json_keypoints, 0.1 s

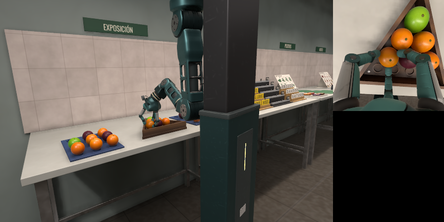R 391 -26 60, 33 -7 -94, -51 -85 -11, 46, tips 0 -31 152, 27 16 152, -28 16 152. Base. Camera -437 603 323, 72 -66 -19, -68 -73 -4
{"arm": {"points": [351.9, -17.7, 172.5, 408.2, 2.2, 63.3, 374.7, -54.4, 55.8], "thumb": [0.0, -30.7, 151.9], "index": [27.2, 15.7, 152.2], "middle": [-27.7, 16.0, 152.1]}, "base": [0.0, 0.0, 0.000]}

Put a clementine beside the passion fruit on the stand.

{"arm": {"points": [352.4, -17.2, 171.6, 409.0, 3.6, 62.4, 374.3, -54.9, 54.7], "thumb": [0.0, -31.3, 152.0], "index": [27.8, 16.0, 152.1], "middle": [-28.3, 16.3, 152.0]}}
